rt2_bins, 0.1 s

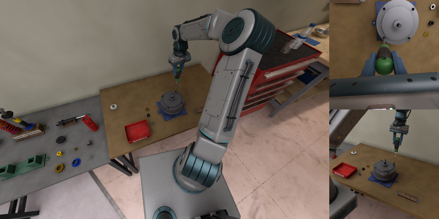R 589 -80 281, -4 0 -100, -26 97 1, 31. Base. Head -12 55. Camera -7 135 796, 55 -12 -82, -22 -98 0

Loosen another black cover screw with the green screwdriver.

0 128 128 128 128 128 84 205 128 128 128 128 128
